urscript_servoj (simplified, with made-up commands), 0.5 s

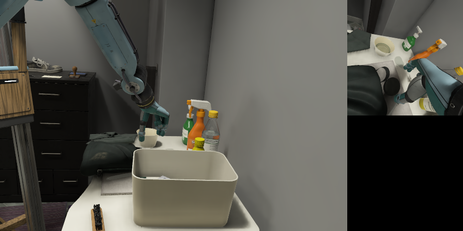R joints -22 42 37 114 14 2 -57, 546 444 831, 0 0 -100, 3 100 0, 80, tips 15 -1 124, 23 94 126, 6 94 125, -10 41 66, -22 39 60. Torso joints 565. Camera 1139 -286 1166, -55 79 -27, 81 59 8
servoj([-0.3878, 0.7379, 0.6404, 1.9811, 0.2422, 0.0327, -0.9980])
rq_move(43)
set_thumb([0.015, -0.001, 0.124])
set_index([0.023, 0.094, 0.126])
set_middle([0.006, 0.094, 0.125])
set_ring([-0.010, 0.041, 0.066])
set_little([-0.022, 0.039, 0.060])
set_torso([0.565])

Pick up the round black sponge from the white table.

servoj([-0.3847, 0.7701, 0.6517, 1.9723, 0.2216, 0.0244, -1.0165])
rq_move(42)
set_thumb([0.015, 0.000, 0.124])
set_index([0.024, 0.095, 0.126])
set_middle([0.006, 0.095, 0.125])
set_ring([-0.010, 0.040, 0.066])
